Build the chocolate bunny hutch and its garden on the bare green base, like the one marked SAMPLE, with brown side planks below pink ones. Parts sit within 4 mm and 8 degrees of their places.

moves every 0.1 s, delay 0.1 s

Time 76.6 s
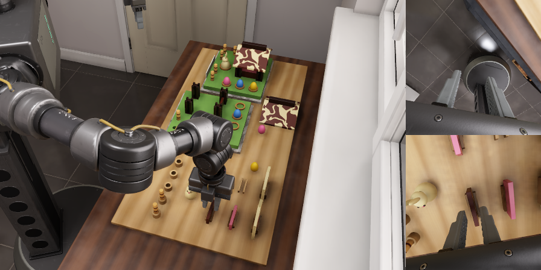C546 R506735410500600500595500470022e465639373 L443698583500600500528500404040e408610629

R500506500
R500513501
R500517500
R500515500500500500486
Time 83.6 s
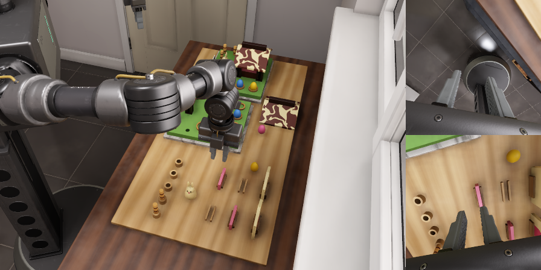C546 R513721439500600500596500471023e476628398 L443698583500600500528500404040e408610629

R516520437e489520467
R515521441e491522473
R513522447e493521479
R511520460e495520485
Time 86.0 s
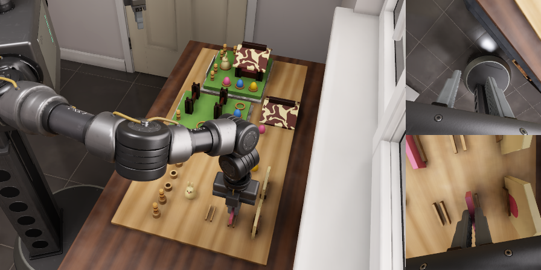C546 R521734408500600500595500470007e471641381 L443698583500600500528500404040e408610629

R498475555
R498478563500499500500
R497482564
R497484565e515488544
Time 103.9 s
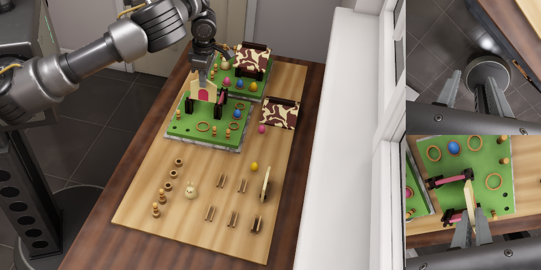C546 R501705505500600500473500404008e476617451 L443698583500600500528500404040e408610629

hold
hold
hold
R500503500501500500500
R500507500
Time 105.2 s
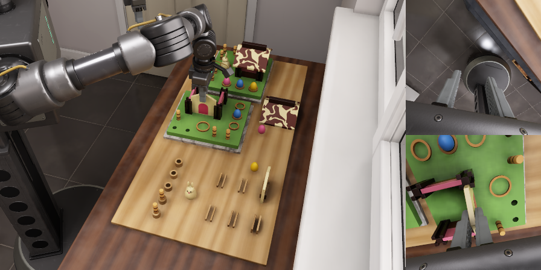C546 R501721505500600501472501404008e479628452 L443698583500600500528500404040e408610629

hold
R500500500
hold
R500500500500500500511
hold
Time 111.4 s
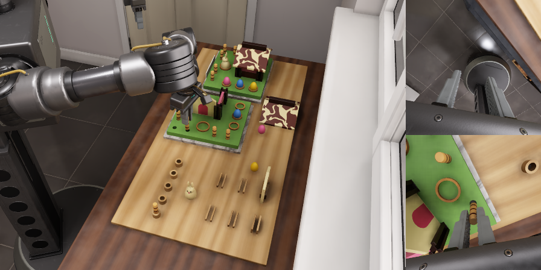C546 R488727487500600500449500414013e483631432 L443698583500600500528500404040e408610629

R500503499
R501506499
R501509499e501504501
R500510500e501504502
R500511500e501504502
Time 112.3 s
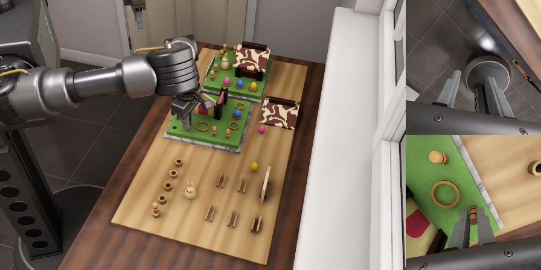C546 R488733487500600500449500414013e483634433 L443698583500600500528500404040e408610629

hold
hold
R500501500500501500512
hold
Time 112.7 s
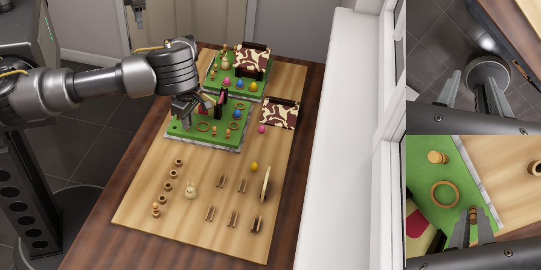C546 R488733487500600500449500414013e483634433 L443698583500600500528500404040e407610629

hold
hold
hold
hold
R500493500
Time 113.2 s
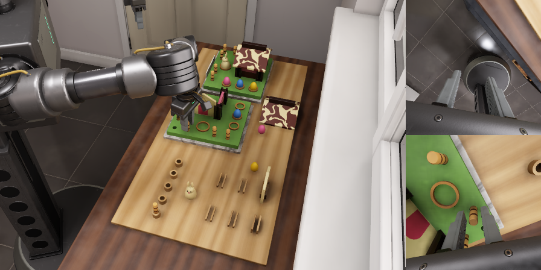C546 R488733487500600500448500415025e483634433 L443698583500600500528500404040e408610629

R500481500
R498471494
R496466484
R491469469
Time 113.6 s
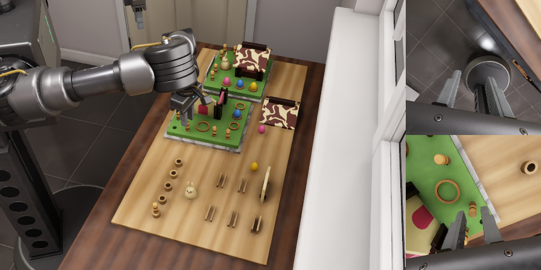C546 R488726485500600500448500415025e482630431 L443698583500600500528500404040e408610629

R487475452
R483484441e488486441
R483490435e484490437
R482496435e481495437
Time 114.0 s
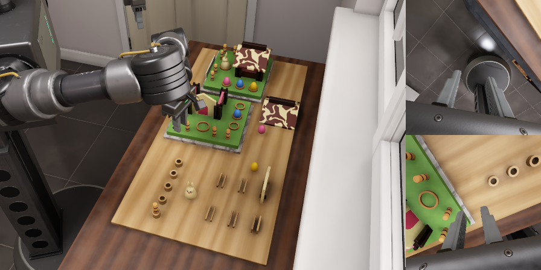C546 R483717467501600501448501415025e479623414 L443698583500600500528500404040e407610629

R482500435499501501500
R481502436
R482505435
R482509435500501500500
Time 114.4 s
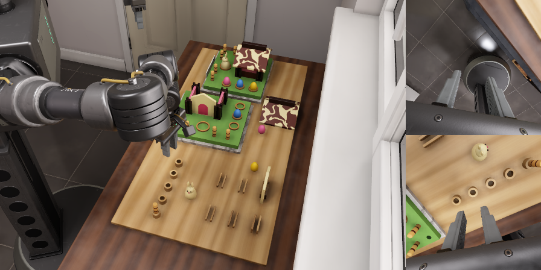C546 R476717442500600500447500415025e471623390 L443698583500600500528500404040e408610629

R482512436e461518440
R483515440
R485518449
R489519463
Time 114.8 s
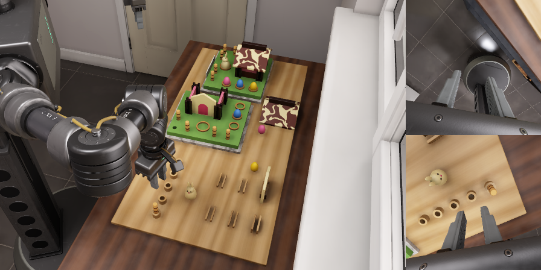C546 R469722418500600501447501415025e456630366 L443698583500600500528500404040e408610629

R494517478
R498512490
hold
hold
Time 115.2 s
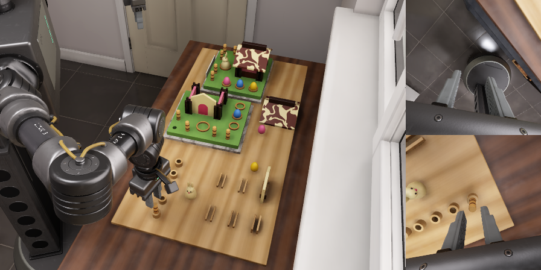C546 R467727410500600501447500415025e448637357 L443698583500600500528500404040e408610629

hold
hold
R501504500
R501509501
R501515501
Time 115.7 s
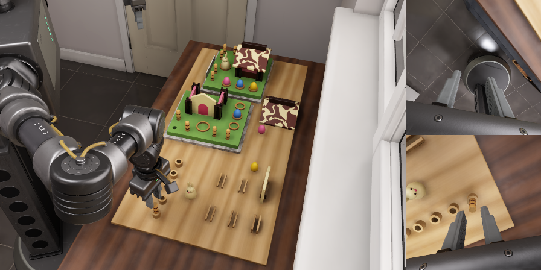C546 R467728410500600500447500415025e448637357 L443698583500600500528500404040e408610629

R501519500
R500517499
R500512500500500500487
hold
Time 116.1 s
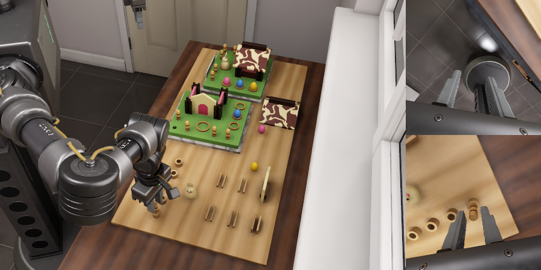C546 R467734410500600500447500415025e450641358 L443698583500600500528500404040e408610629

hold
R500500500
R500498500
R500487500e497490499
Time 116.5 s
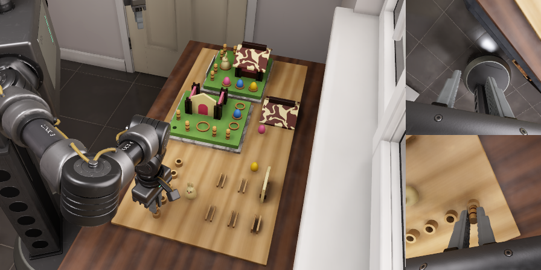C546 R467736410500600500447500415013e451641358 L443698583500600500528500404040e408610629

R500473502
R501464511500501500500
R502464524500502500500
R505470541499504500500
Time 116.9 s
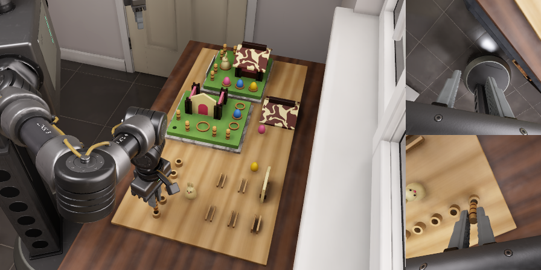C546 R468728411500600500446500416013e450636358 L443698583500600500528500404040e408610629

R507478555499505500500
R509486565500505500500e544475562
R508491568501505501500e540479565
R508496567501506501500e535485567
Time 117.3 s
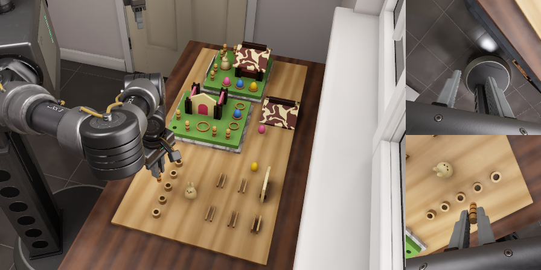C546 R470718430501600499441500419013e463626375 L443698583500600500528500404040e408610629

R507499567500506500500
R508503566500506500500
R508505568501506500500
R509509566501506500500e517505565
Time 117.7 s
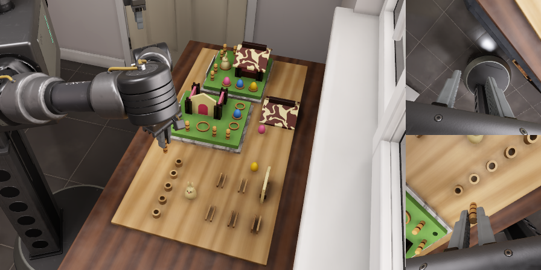C546 R473717456500600499435499424013e475622402 L443698583500600500528500404040e408610629

R508511564501505499500e512507565
R507515557500505499500
R506517548501504500500
R504517531
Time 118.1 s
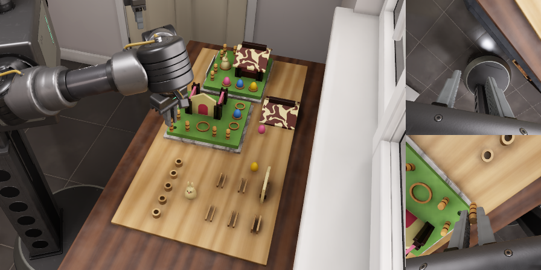C546 R476722481500600499430500429013e481625427 L443698583500600500528500404040e408610629

R503515515501501500500
R501509504
hold
R500499500500500499500
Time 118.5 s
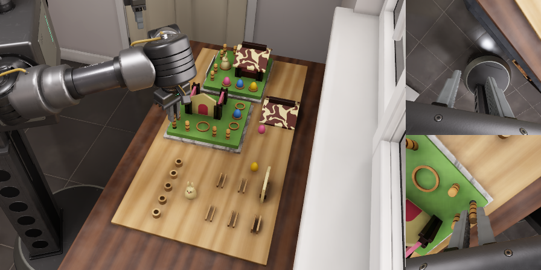C546 R477727490499600500428500430013e482630435 L443698583500600500528500404040e408610629

hold
hold
R500503500
R500506500
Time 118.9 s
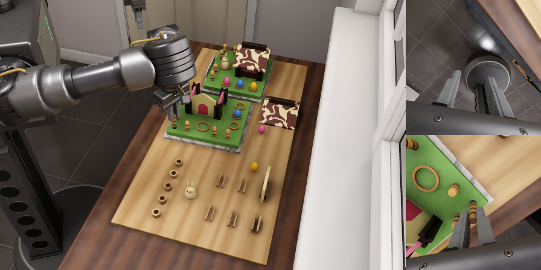C546 R477727490500600500428500430013e482630436 L443698583500600500528500404040e408610629

R500509500
R500510500
R500511500
R500510500
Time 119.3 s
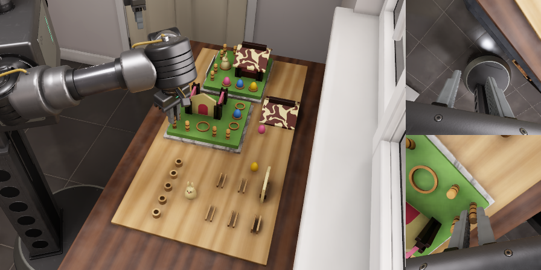C546 R477730490500600500428500430013e483632436 L443698583500600500528500404040e408610629

R500506500
hold
hold
R500501499500500500511
hold
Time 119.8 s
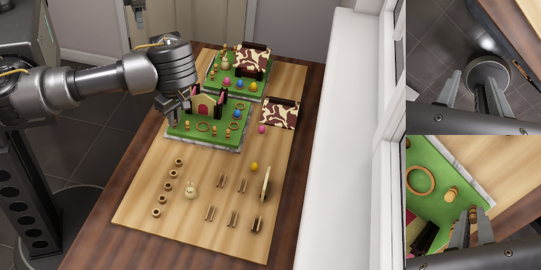C546 R477733490500600500428500430013e483634437 L443698583500600500528500404040e408610629

hold
R500500500
R500497500
R500487500
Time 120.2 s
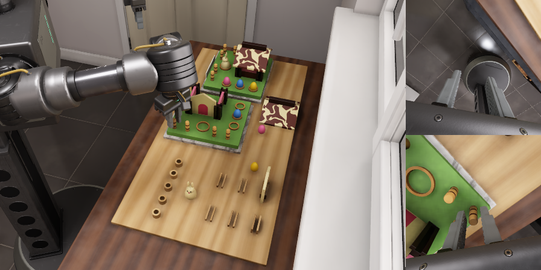C546 R477733490500600500428500430024e483634436 L443698583500600500528500404040e408610629

R500476499500501500525
R502467491500503500500e494472487
R504464479500505500500
R508468461500509500500
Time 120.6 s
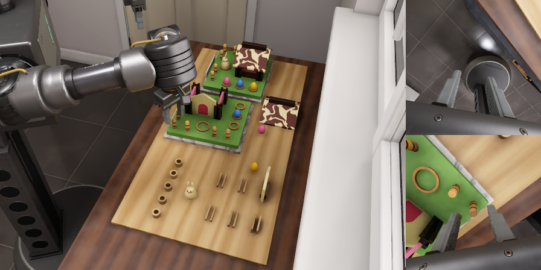C546 R477726489500600500427500431048e482629434 L443698583500600500528500404040e408610629

R511476447500512500500
R514485438500514500500
R515492434500515500500
R514498434500515501500e484502439
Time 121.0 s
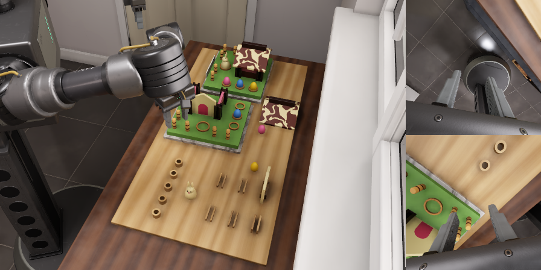C546 R481715471501600500418501443049e479622415 L443698583500600500528500404040e408610629

R514502435499515501500e482505442
R514507437499515500500e480507445
R514512438499515500500e480513450
R512516445500513500500e481515457
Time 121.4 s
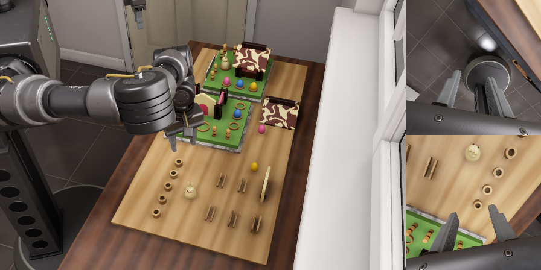C546 R487716446500600500408500460049e472624391 L443698583500600500528500404040e408610629

R510518455500510500500
R506518471500507500500
R503515486
R501509496
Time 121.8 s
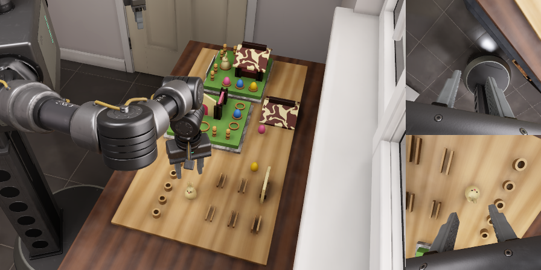C546 R491722428500600501403500474049e466630378 L443698583500600500528500404040e408610629

hold
R500500500
hold
hold
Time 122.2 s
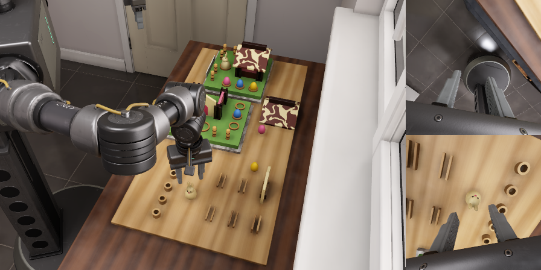C546 R491725427500600500403500475049e466631377 L443698583500600500528500404040e408610629

R500505500
R500511500500501500500
R500522500
R501529500
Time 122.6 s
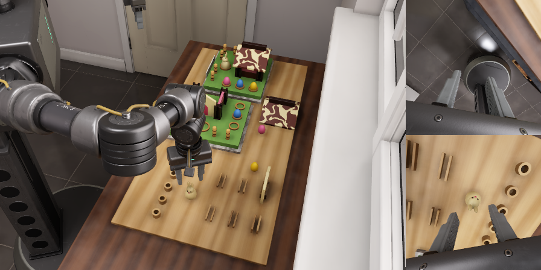C546 R491726426500600500403500475049e466632377 L443698583500600500528500404040e408610629

R500533500
R500530500
R500523500500500499500
R500515500500500499483e502515501
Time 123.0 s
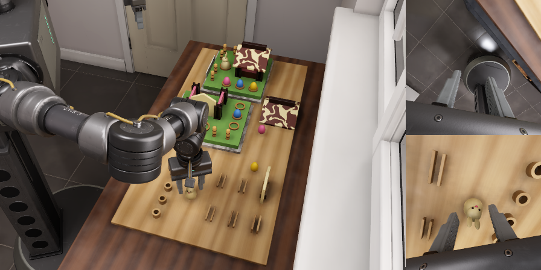C546 R491738427499600500403500476049e468639378 L443698583500600500528500404040e408610629

R500507500e500510498
Re499506497
hold
hold
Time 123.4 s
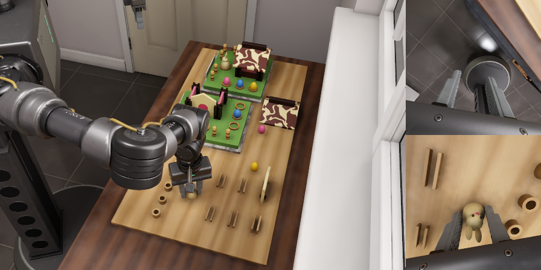C546 R491742426500600500403500476033e469643378 L443698583500600500528500404040e408610629

hold
R500499501
R500494500
R500487502
R501477508
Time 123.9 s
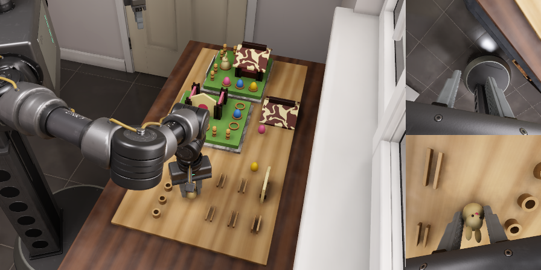C546 R492741426500600500403500476033e469643378 L443698583500600500528500404040e408610629

R502470519
R505465536
R508466552
R509470563e523479556
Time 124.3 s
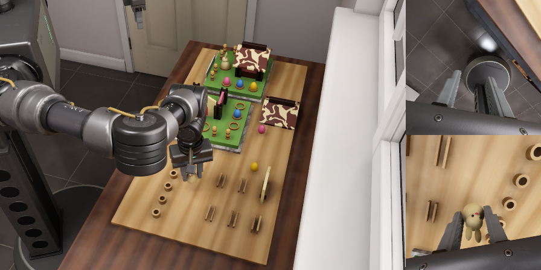C546 R493729436501600500403501476033e470637382 L443698583500600500528500404040e408610629

R510476567e521479561
R510482569
R510489568e514485567
R510497569e511490570
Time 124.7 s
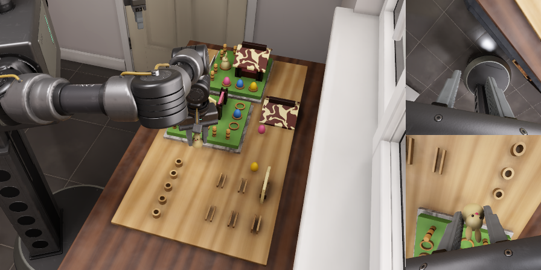C546 R497721461500600500403500476033e479630404 L443698583500600500528500404040e408610629

R510506568e508498569
R508519557e507515558
R506529543
R504529523
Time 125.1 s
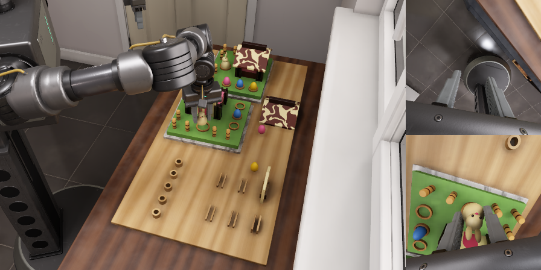C546 R500724486500600500403500476033e482629430 L443698583500600500528500404040e408610629

R502522509
R501511501
R499505500
hold
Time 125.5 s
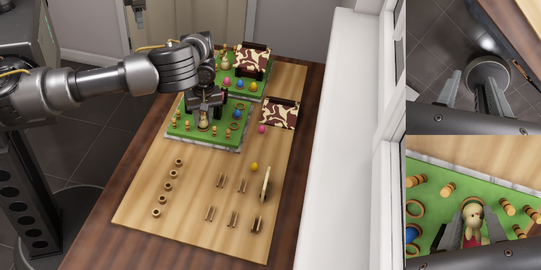C546 R501732490500600500403500476033e483636437 L443698583500600500528500404040e408610629

R500500500
hold
hold
hold
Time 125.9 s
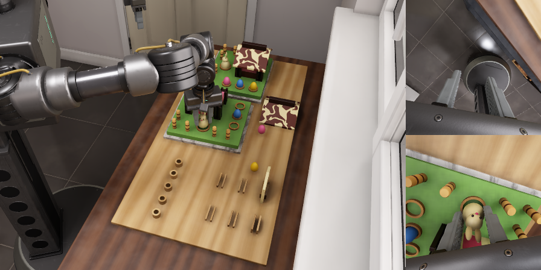C546 R501732490500600500403500476033e483636437 L443698583500600500528500404040e408610629

R500499499
hold
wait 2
R500503500
R500506500499500500500
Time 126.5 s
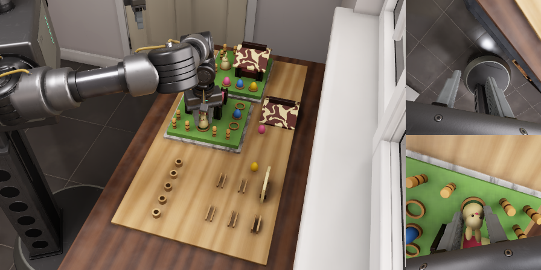C546 R501732490500600500403500476033e483636437 L443698583500600500528500404040e408610629

R500508500
R500507500
R500505499
hold
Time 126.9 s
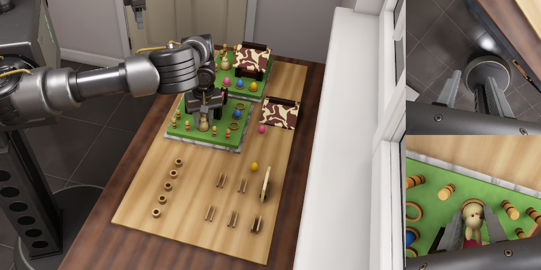C546 R501735490500600499403500476033e484638438 L443698583500600500528500404040e408610629

hold
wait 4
R499500501
hold
hold
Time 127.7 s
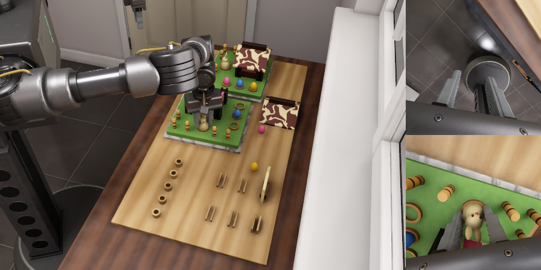C546 R501735490500600499403500476033e484638438 L443698583500600500528500404040e408610629

hold
R500500500500500500512
hold
hold
hold
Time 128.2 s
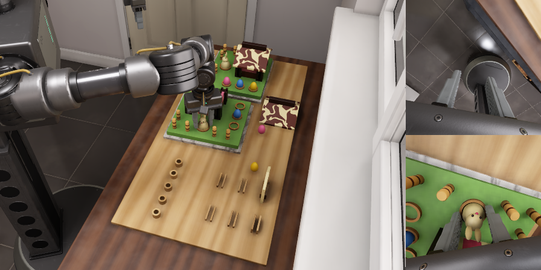C546 R501735490500600499403500476045e484638438 L443698583500600500528500404040e408610629

R500498500
R500488500
R500476500
R500464499
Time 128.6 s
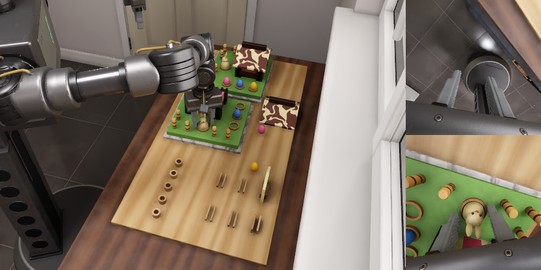C546 R501732490500600499403500476045e484638438 L443698583500600500528500404040e408610629

R499456500e493467495
R500452500
R499451501
R500457500e491471497
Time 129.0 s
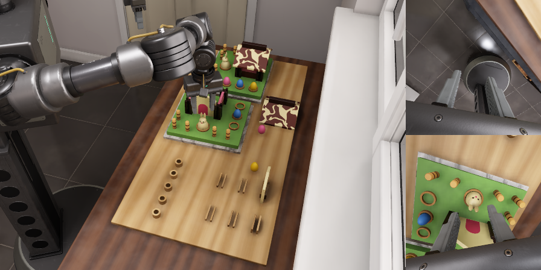C546 R501716490501600499403500476045e481626436 L443698583500600500528500404040e408610629

R500463500e489469499
R500475499e490475501
R500483500
R500492500
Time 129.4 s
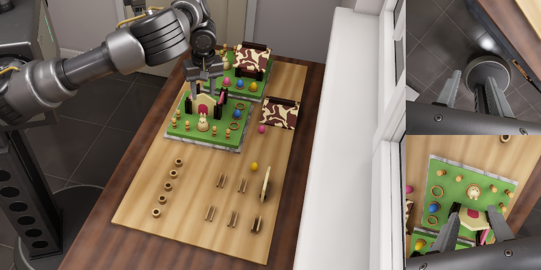C546 R501703490500600499403500476045e477615436 L443698583500600500528500404040e408610629

hold
hold
R500500500501500500500
hold
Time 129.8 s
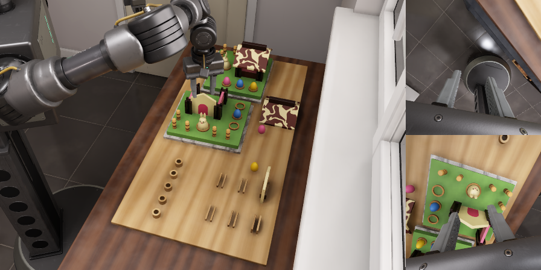C546 R501702490500600499403500476045e477614436 L443698583500600500528500404040e408610629

hold
B500500504
B500500515
B500500532
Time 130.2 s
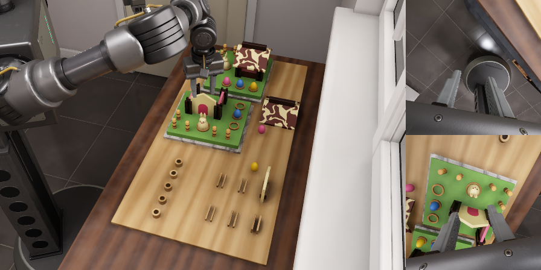C546 R501702491500600500403500475045e477614436 L443698583500600500528500404040e407610629

R499500502 L499500502 B500500549
B500500561
L498500502 B500500570
R499500501 L498500501 B500500574
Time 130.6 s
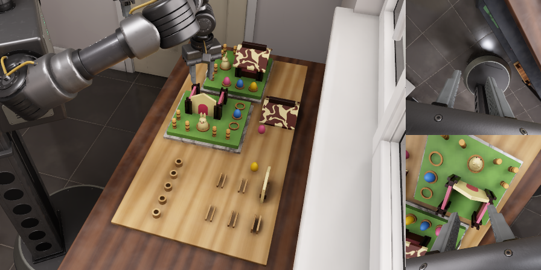C546 R499702511500600500408500461045e483614451 L429698595500600500542500409040e390610634

R500500500 B500500573
B500500567
B500500557
B500500544
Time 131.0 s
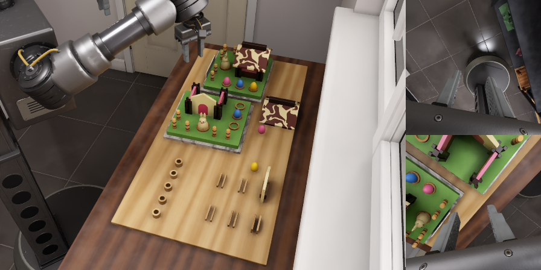C546 R492702539500600500417500444045e488614477 L406698607500600500559500419040e359610638

R501500498 B500500529
L502499498
R502500497 L503499498
hold
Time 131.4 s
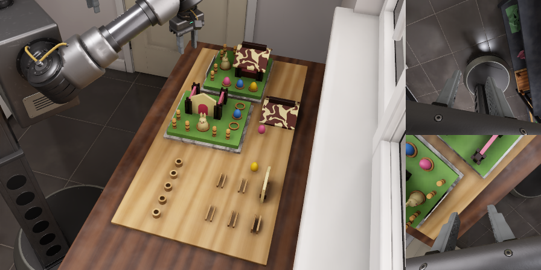C546 R488702549500600500422500438045e489614489 L397698610500600500565500424040e346610637

L501500499
hold
hold
hold
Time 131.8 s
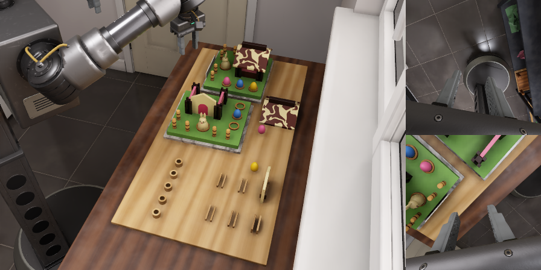C546 R489702548500600500421500438045e489614488 L398698609500600500564500424040e347610637

hold
R501500498500500500477
R504500492500502500500
R508501483500504500500
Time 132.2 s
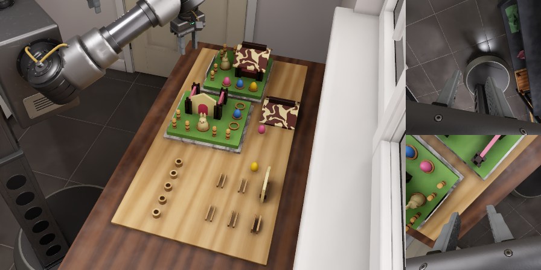C546 R489702547500600500421500438035e489614488 L398698609500600500564500423040e347610637

R515502468500508500500
R522503453500511500500
R527503443500513500500
R529504439500514500500e516502442
